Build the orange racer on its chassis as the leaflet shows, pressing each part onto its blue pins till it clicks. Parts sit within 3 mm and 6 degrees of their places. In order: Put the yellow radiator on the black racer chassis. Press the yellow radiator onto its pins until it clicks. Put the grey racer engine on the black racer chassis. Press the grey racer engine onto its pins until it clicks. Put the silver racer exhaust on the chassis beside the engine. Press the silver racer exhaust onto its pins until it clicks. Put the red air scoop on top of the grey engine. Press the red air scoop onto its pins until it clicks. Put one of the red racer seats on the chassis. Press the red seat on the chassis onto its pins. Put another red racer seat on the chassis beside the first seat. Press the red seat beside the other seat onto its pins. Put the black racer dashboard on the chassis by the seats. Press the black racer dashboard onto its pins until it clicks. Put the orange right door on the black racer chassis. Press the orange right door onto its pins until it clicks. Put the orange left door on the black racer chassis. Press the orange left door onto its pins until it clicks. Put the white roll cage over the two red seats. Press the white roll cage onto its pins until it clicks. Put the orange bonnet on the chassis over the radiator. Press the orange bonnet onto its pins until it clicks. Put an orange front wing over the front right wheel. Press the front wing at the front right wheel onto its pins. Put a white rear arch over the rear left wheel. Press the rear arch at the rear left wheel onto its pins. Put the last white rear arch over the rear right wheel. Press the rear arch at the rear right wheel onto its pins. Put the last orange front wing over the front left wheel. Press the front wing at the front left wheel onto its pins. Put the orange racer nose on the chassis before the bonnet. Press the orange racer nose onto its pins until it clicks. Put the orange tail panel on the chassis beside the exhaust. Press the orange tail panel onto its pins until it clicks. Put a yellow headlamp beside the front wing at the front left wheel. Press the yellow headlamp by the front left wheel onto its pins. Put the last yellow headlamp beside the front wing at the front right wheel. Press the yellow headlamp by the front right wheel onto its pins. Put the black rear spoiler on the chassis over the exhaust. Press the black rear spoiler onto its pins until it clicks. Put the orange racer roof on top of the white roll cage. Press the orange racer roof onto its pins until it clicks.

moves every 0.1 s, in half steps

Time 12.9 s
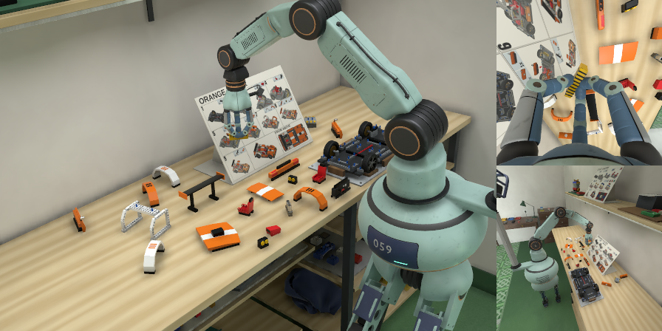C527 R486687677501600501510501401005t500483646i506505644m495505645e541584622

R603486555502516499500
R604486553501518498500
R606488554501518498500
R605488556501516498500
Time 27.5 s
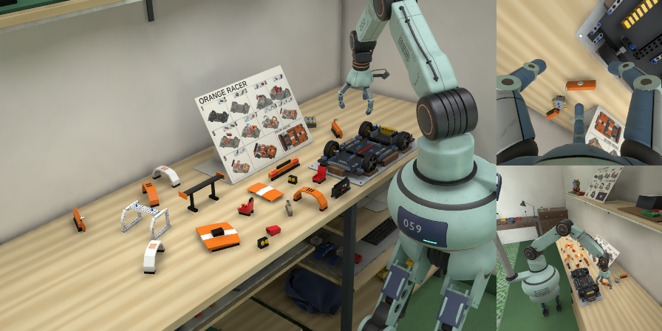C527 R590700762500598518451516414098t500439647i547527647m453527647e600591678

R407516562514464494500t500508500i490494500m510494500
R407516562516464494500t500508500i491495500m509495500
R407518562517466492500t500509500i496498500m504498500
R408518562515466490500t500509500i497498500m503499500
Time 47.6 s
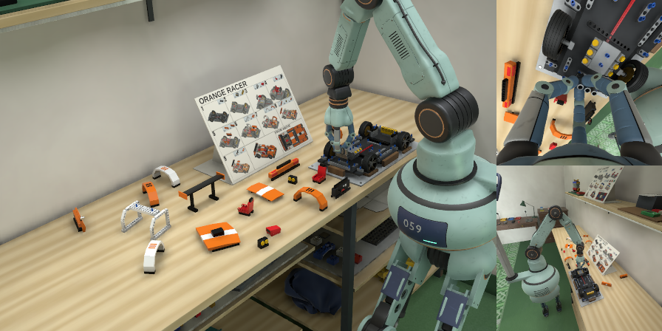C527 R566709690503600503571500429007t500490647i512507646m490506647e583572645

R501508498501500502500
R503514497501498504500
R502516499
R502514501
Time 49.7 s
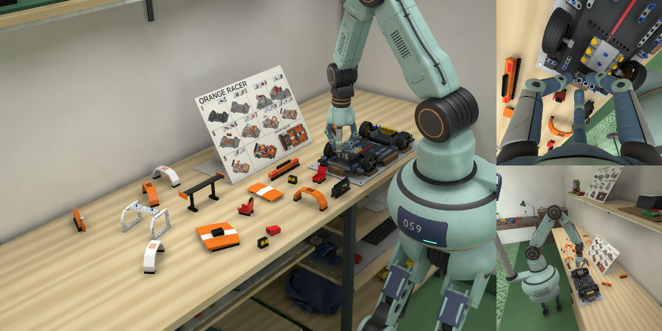C527 R568707690499600503574503433030t500476647i520511646m481511647e585571644

R534486499493468511500t500466499i531518500m469518500
R540492496492462512500t500464499i534519500m466519499
R542500497492460514500t500463499i534520499m466520499
R542504497494458515500t500474499
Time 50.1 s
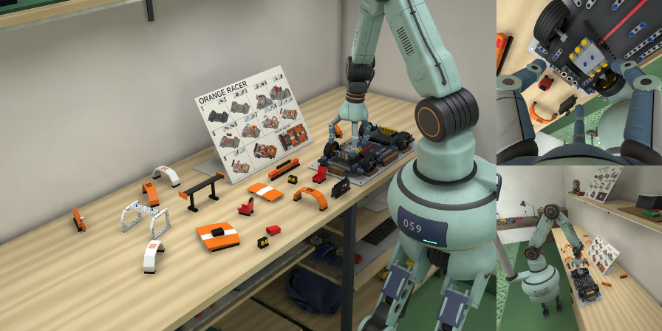C527 R576705689490599496589507454120t500431647i559534648m441534648e592569646

R542506497496458515500
R542508497497460518500
R540508496497460518500m499500500
R540508496498462516500i501500500
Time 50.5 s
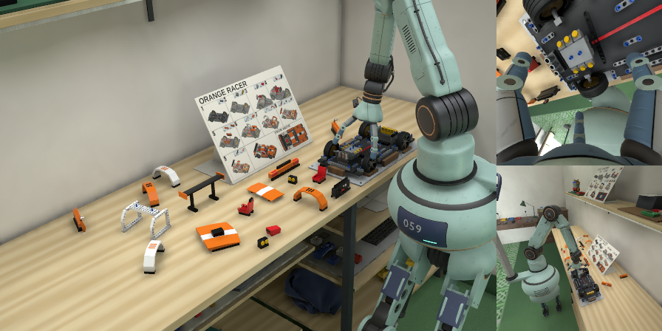C527 R585707688479597489597519483142t500417646i570541646m429541646e600569653

R532514498501468513500
R521520498501478511500
R511514499
hold
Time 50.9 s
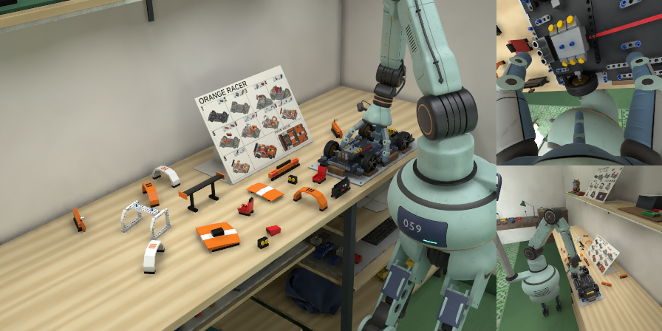C527 R590710688473595485596527499142t500417646i571541646m429541646e604572658

hold
hold
R499516502498498499500
R501532502496498499500
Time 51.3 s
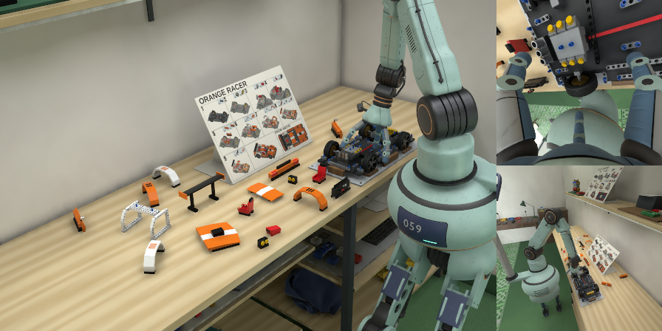C527 R590711688474595485596527500142t500417646i571541646m429541646e604573659

R503528503497500497500
R504514501500500494500
R502512499
R502514499497500495500t500501501i500502500
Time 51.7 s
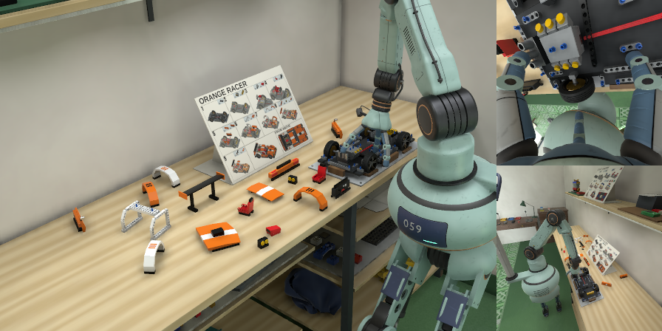C527 R590714688477596485597523500142t500416645i571539646m429541646e603574662

R504518499495500495500t500503501
R502520499493500494500t500505502i500504500
Rt500507503i500506500
Rt500509504
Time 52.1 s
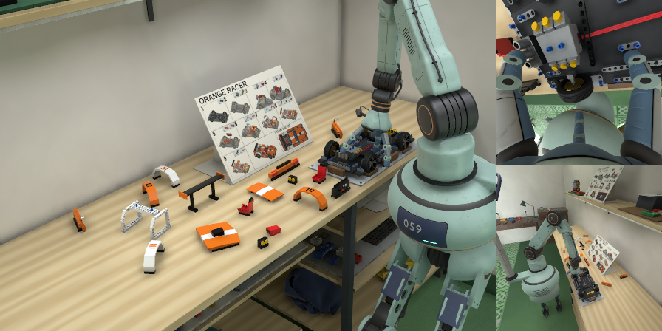C527 R591715688480597486598521501142t500412644i571537647m429541646e602574661

Rt500511505i500507499
Rt500512505i500508498
R502520499t500513505i501509498
R504524499494502492500t500514505i501510497
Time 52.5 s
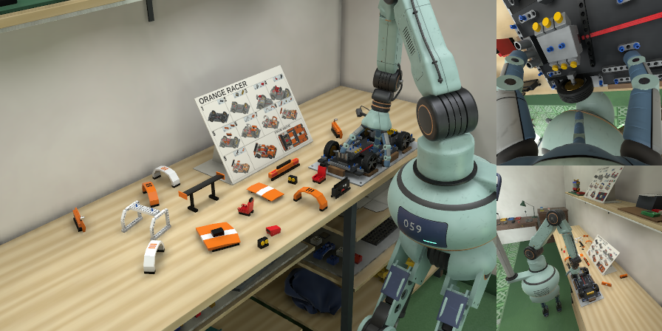C527 R591715688479597486598521501142t500413644i570537648m429541646e602574661

R506528500493502488500
R506532500494502486500t500517506i500508498
R504534499495502482500t500518507
Rt500521508i499508499
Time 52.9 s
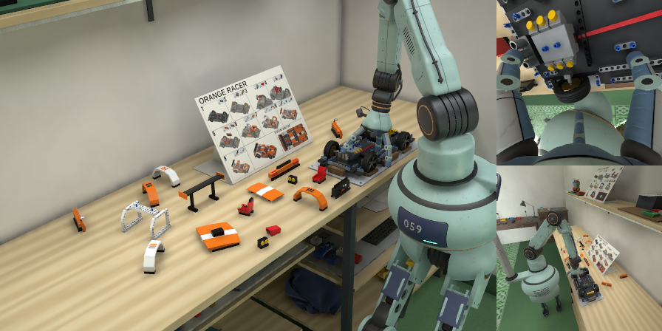C527 R592715688482597487598519502142t500409642i572540646m429541646e602574661

Rt500524509
R503534497t500526510
Rt500528510
R501532496t500530510
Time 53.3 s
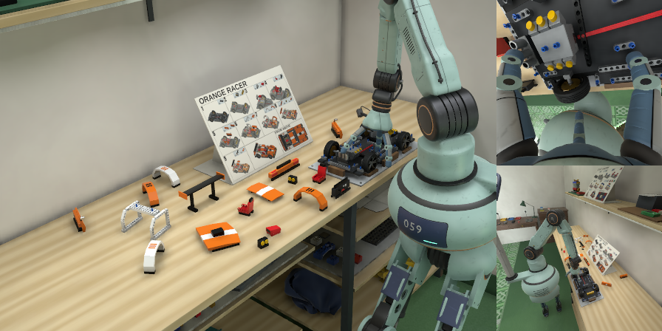C527 R592715688481597487598519501142t500409643i572540647m429541646e602574661

R499528496491502489500t500531510
R497522497489500495500t500532510i498508499
R495516496490502499500t500531509
R495510495489504501500t500530507
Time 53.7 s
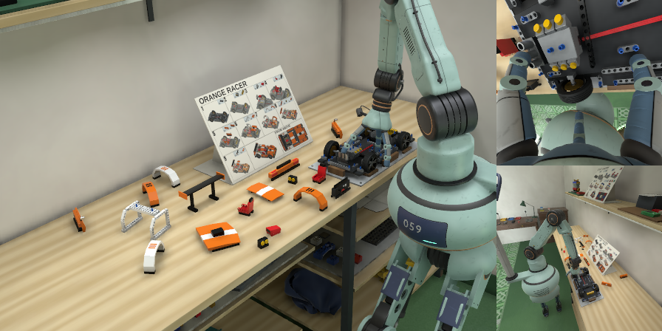C527 R590714688476596485597524501142t500418647i572548645m429541646e603574662

R497498497493502502500i497501500
R497480497498500501500i495500501
R492450490t500515502i495499501
R481424480501498496500t500495497i495492501m505497500
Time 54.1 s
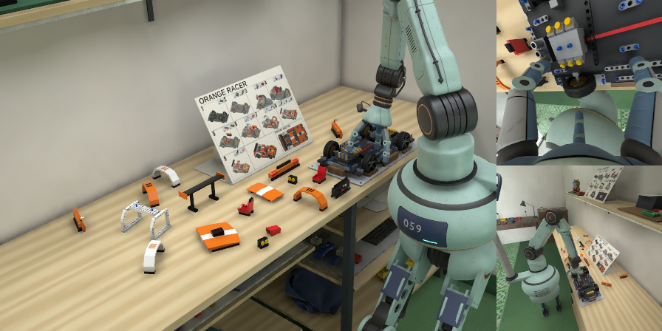C527 R589708688473595484596527500132t500443653i568548646m429541647e604571657

R457430459504492495500t500492494i491487501m511494500
R437450441506486493500t500493495i492488501m510494500
R425468432508482494500t500499497i491491500m509495500
R422482429507482496500t500503499i491493500m510494500
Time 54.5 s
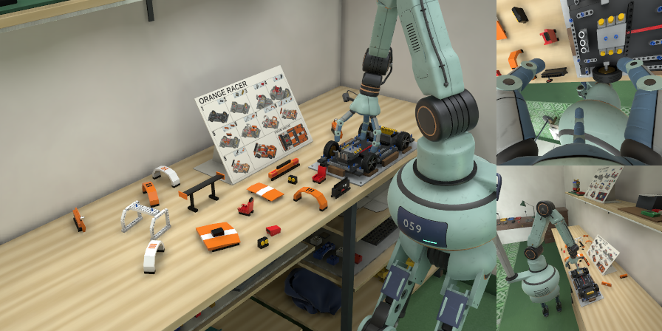C527 R579697678478597486597523509120t500436647i560535647m440535647e599563637

R421488427507482496500t500505500i490494500m510494500
R422492427507482496500t500505500i490494500m510495500
R423496425507482496500t500506500i490494500m510494500
R423500423505484495500t500506500i490494500m510494500
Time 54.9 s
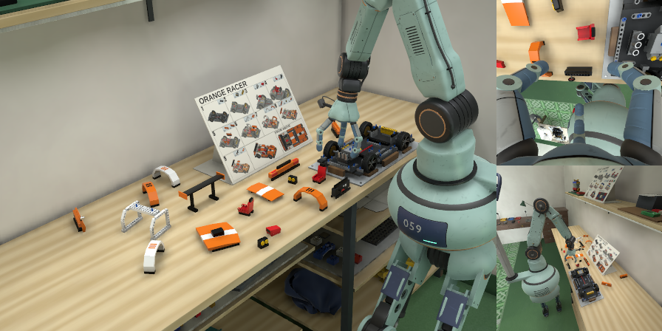C527 R560695660485598491595517525095t500442647i546527647m453528647e593561622

R425504424505484495500t500507500i490494500m510494500
R424508421505484497500t500507500i490494500m510494500
R426514420503484497500t500508500i490494500m510494500
R429520418503486497500t500510500i489494500m511494500
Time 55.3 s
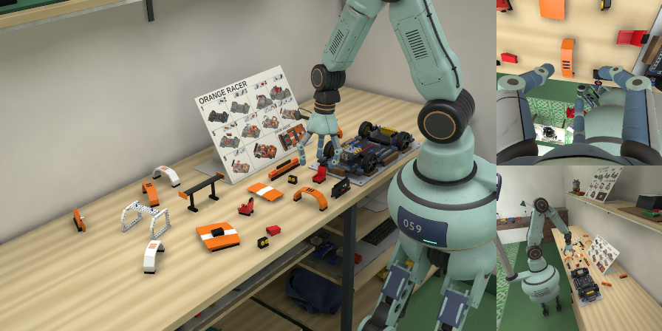C527 R543696642490599493592511537071t500451647i535520647m464520647e587562613

R429524418503486497500t500512500i490494500m510494500
R431526417503486497500t500512500i495497500m505497500
R431528417503486497500t500512500i497498500m504498500
R431528417503488497500t500505499i493496498m508496498
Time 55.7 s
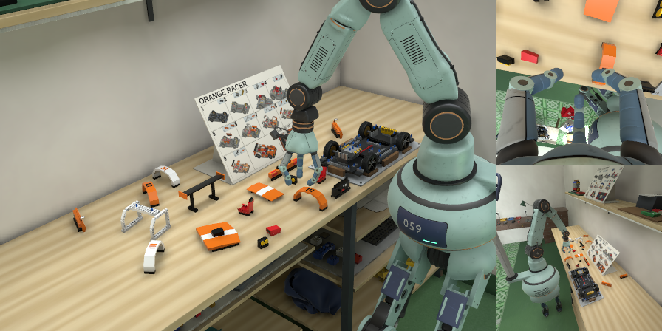C527 R528702624495600496588507547048t500466647i526515647m473516647e577567607

R431528419503488497500t500515494i479488490m522487490
R431530417504486495500t500505499i495497498m505497498
R435528420502486494500t500513496i490494495m510494495
R441528428501488496500t500495503i512507505m488507505
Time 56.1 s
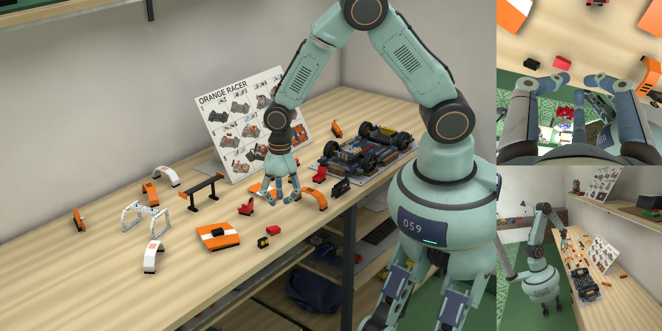C527 R514708606499600499583501556022t500476644i514508642m485508642e566575599

R458534449501492498500
R475536470500496500500
R489522489
R499508498
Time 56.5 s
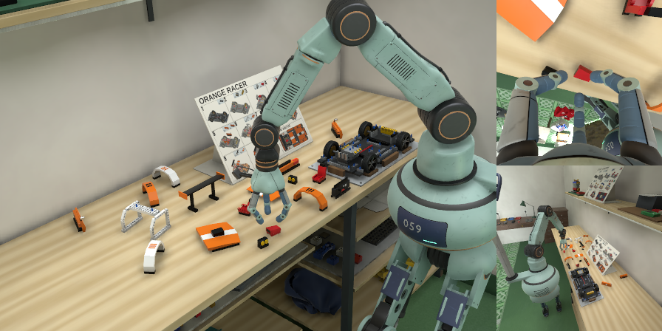C527 R507714598501600500580500559041t500471646i524514646m476514646e559581595

hold
hold
R498520499
R498542499t500506500i495497500m504498500
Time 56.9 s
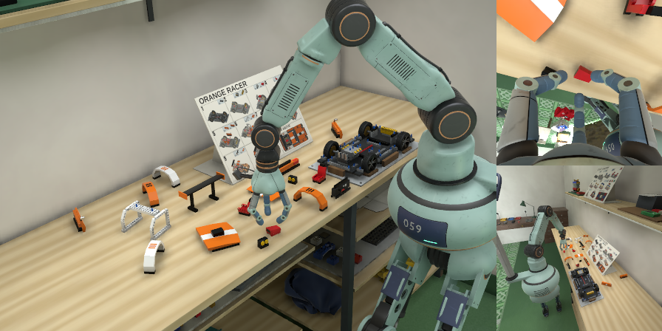C527 R507716598500600500581500559042t500471647i525514646m475514647e558582595

R498548499t500511500i491495500
R500542500t500505500i496498500m504497500
R500524500t500505500i496497500m504497500
R500508500i497498500m504497500
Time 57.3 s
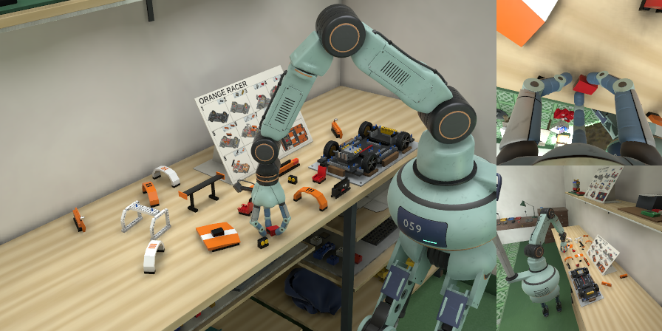C527 R507725598500600500581500559029t500479647i519511647m479512647e553588594

Rt500501500i499499500m501500500
Rt500503499i495497498m505498498
Rt500507497i490495495m511495495
Rt500512494i484492491m516491491
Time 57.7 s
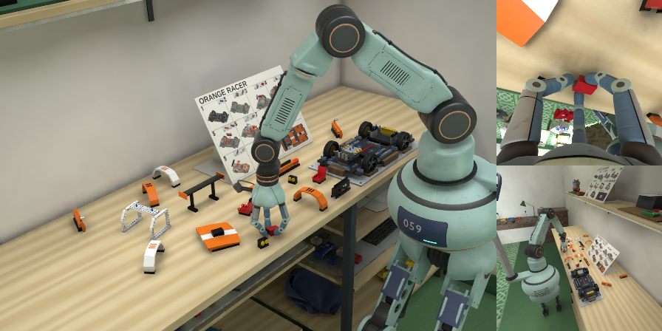C527 R507725598500600500581500559022t500483646i517508646m482509646e553588594

hold
Rt500506497m514494493
Rm515495493
R500496500
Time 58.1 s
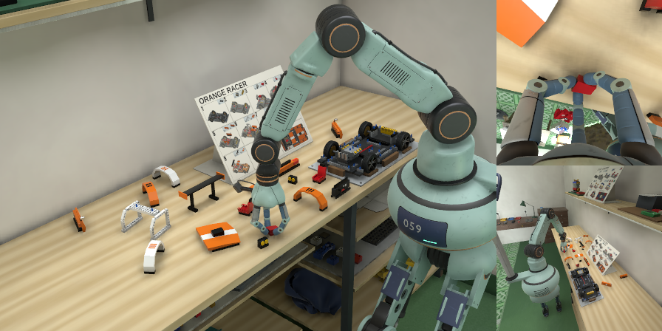C527 R507725598500600500581500559018t500486644i516507645m482508645e553588594

R500480500
R500464500
R502458501
R502460501
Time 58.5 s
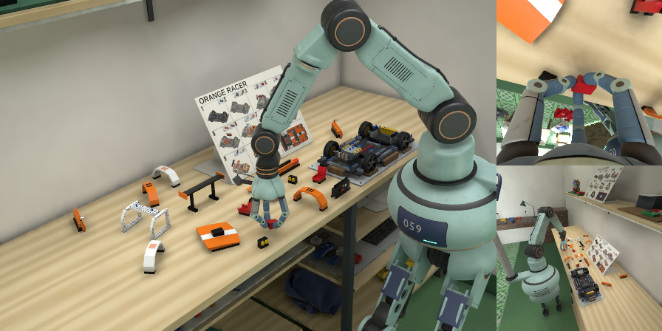C527 R507718598500600500581500559018t500486644i516507645m482508645e557583595

R500476500
Ri485495493
hold
hold
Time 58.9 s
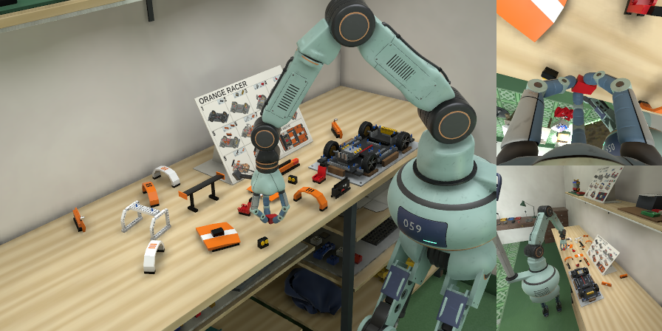C527 R507715598500600500581500559018t500486644i516507645m482508645e558582595

R507498521500486500500
R515496543500468500500m516495493
R522492564499454502500
R527490576499444502500
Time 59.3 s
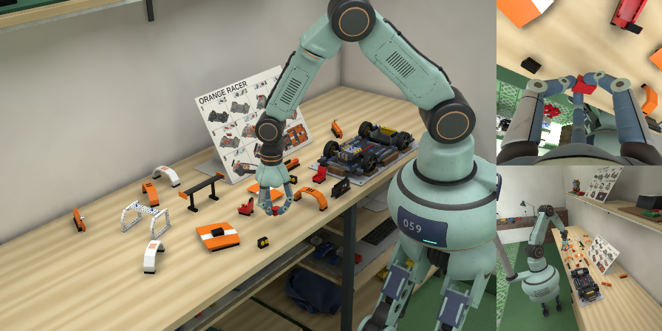C527 R510714606500600499566501575018t500486644i516507645m483508645e560580599

R530490581502440501500
R529490583502438501500
R529490585502438501500
R529490585502438501500m516495493
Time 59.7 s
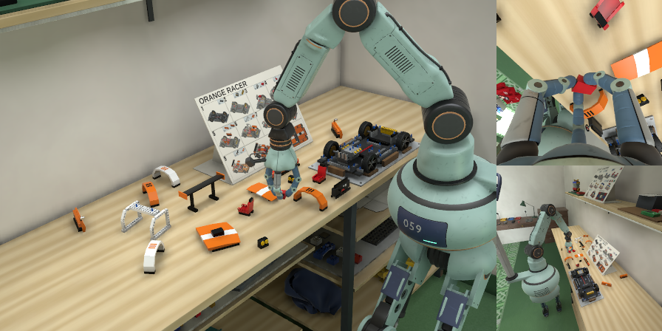C527 R517712627499600499521501598018t500486644i516507645m483508645e563576608

R531490583500436500500i484496493
R529490583500436500500
R529492583502438501500
R532492581502438501500
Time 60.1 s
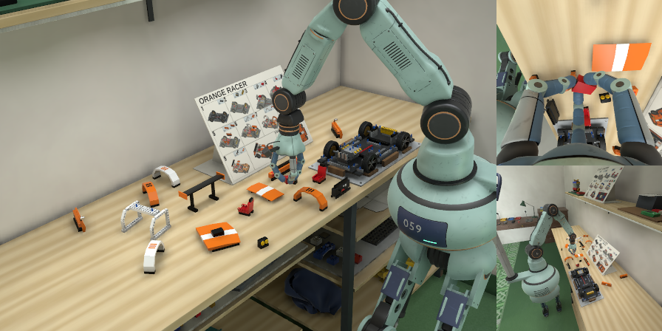C527 R524710645498600498474501596018t500486644i516507645m483508645e566575618

R535490578502438501500m516496492
R539490577502436501500
R543490570502436501500
R548490567503436503500t500505498
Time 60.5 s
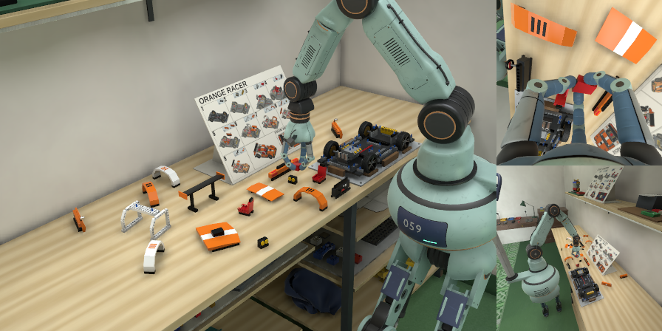C527 R533707661497600498432500573018t500486644i517507645m483509645e570573626

R554490562503434503500
R559490558502434501500i484496492
R564490553502434501500
R565490551504434501500
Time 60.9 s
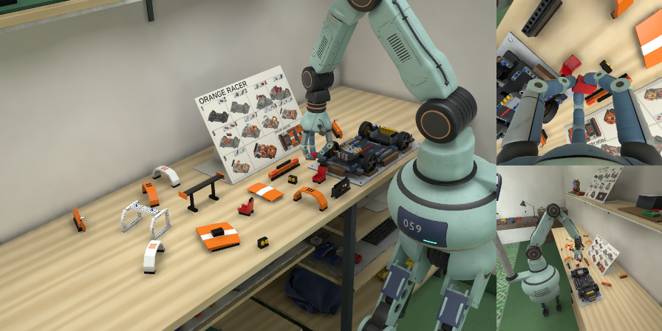C527 R545705673496600498407497538018t500486644i516507645m483509645e577571633

R565490549504436501500
R568490548502436501500
R568490548502434501500
R565490549504434501500i483496492
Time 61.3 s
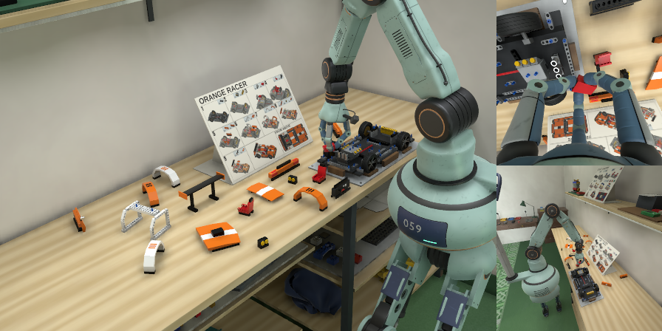C527 R561703685495600497402495483018t500486644i516507645m483509645e584569639

R565490549504436501500
R566490547504438501500
R563492544504440501500
R555496540502446501500
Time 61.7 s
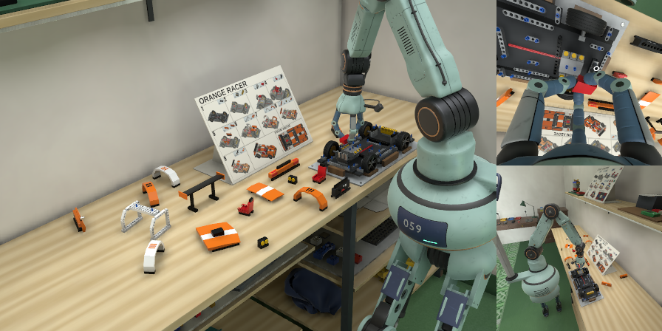C527 R576701695494600497420494441018t500486644i516507645m483509645e592568645

R540514529502462499500m517496492
R522530516502478499500
R509524506502490499500
Rt500504498
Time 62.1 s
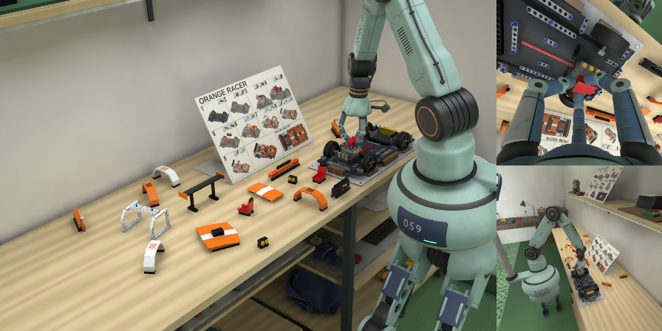C527 R580705698495600498430495429018t500487644i516507645m483509645e594570651

R501500498500500500500i483497492
hold
hold
R496508499499502502500
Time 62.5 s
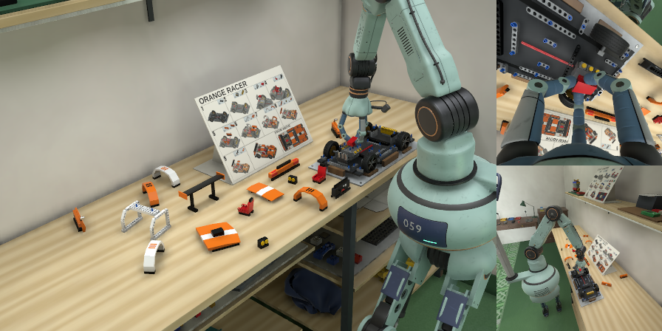C527 R580705698495600498429494429018t500487644i516507645m483509645e594570651

R494516498
R496516499498502501500
R498514501
R500508500
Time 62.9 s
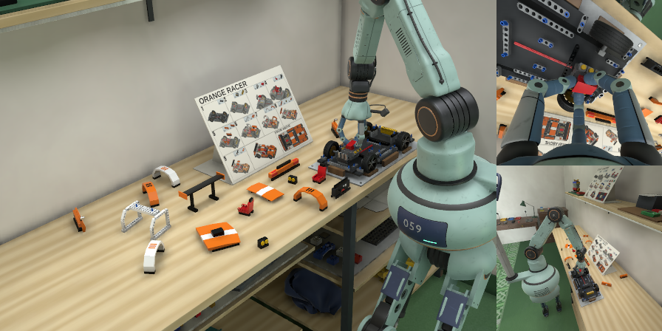C527 R579709698494600496429493430018t500487644i517507645m483509645e592572653

hold
R500500500
Ri482497492
Rt500503498i487496494m513496494
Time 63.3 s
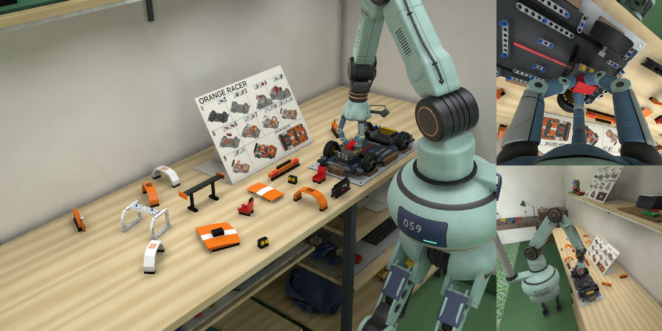C527 R579709698494600496429493430018t500487644i516507645m483509645e592573654

Rt500501499i495499498m504499498
Rt500499500i501501500m499501500
Rt500497500i503502500m498502500
Rt500496500m498502500
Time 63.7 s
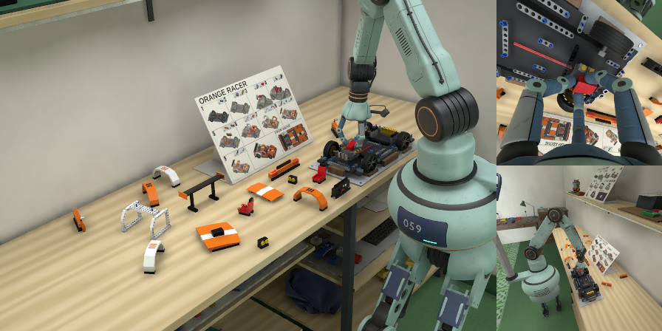C527 R579709698494600496429493430023t500484644i519508645m481510646e592573654

Rt500497500
hold
Rt500496502i501502501
Rt500495502i501503501m499500501
Rt500495502m499501501
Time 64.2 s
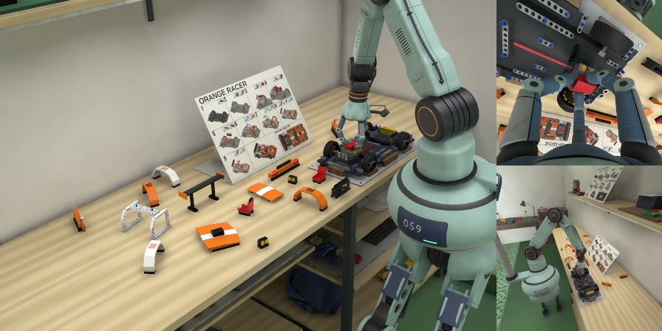C527 R579709698494600496429493430029t500479645i520510646m480511646e592573654

hold
R500498500
R500482500t500499500
R500470500501502498500
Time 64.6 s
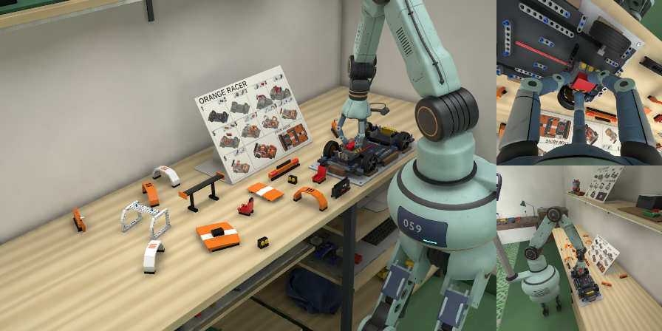C527 R579706698494600496428493431032t500476646i520511646m479512646e593572652

R499478498503508497500
R497492497505514495500t500504500i496498500m504498500
R497498497506516493500
R497498497506518493500t500504500m504498500
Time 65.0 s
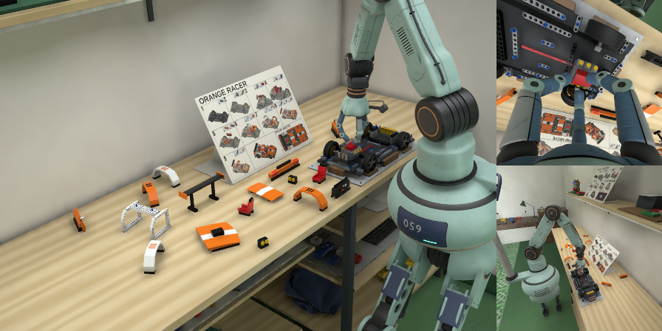C527 R579704698498600501421499438025t500480646i518510646m482511647e592570649

R497500497505518495500t500504500i496498500m504497500
R497500497505518495500t500504500i496498500m504497500
R497500495506518493500t500504500i496498500m504497500
R497500495506518493500t500504500i496498500m505498500
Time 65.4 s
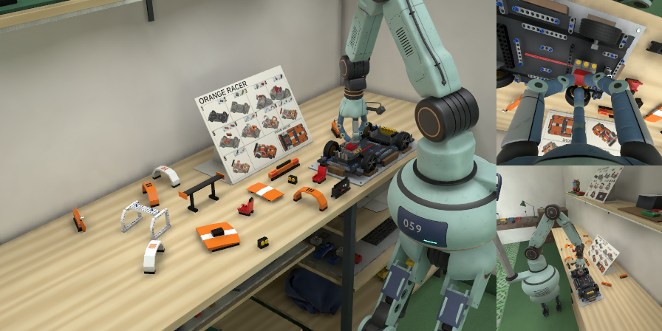C527 R578704697503600505414505450015t500484646i514508646m486508647e591569646

R497500497505518495500t500504500i496498500m505498500
R497500497507518496500t500504500i496498500m505498500
R497500495507518496500t500504500i496498500m505497500
R497498497507518496500t500504500i496497500m505497500
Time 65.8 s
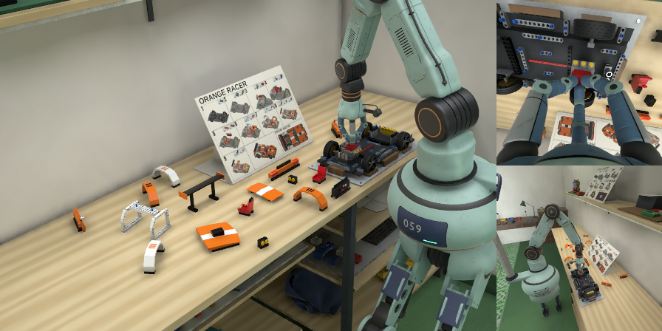C527 R578704696507599509408510463005t500489646i509506647m492505647e589569644

R497498497507516496500t500504500i496497500m505497499
R495500496507514496500t500504500i496497500
R499500498503510497500t500504500i496498499m503498499
Rt500502499m503498498
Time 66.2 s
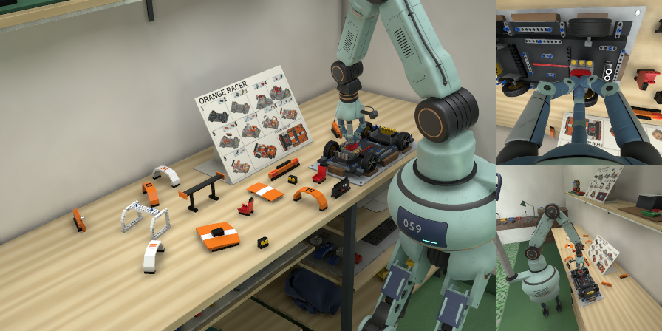C527 R577704696511599512405514472000t500492647i507504648m493504647e587569642

R500500500t500504498i494497497m507496497
hold
R500502500
R500512500i494497497
R502520501
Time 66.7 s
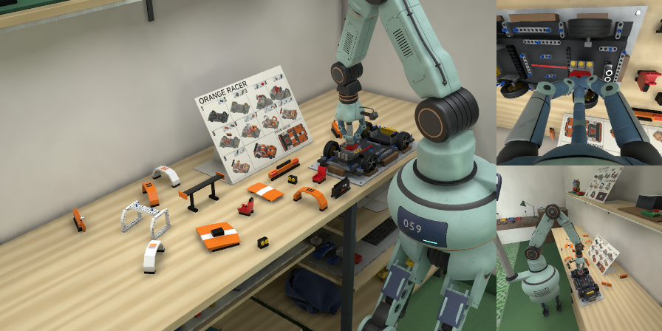C527 R577705696511599512405514472000t500492647i507503647m494503647e587570643

R502522501
R502526501t500510495i487493492m513493492
R502530501t500523485i471485476m529484476
R504532501t500534473i460479457m540478456
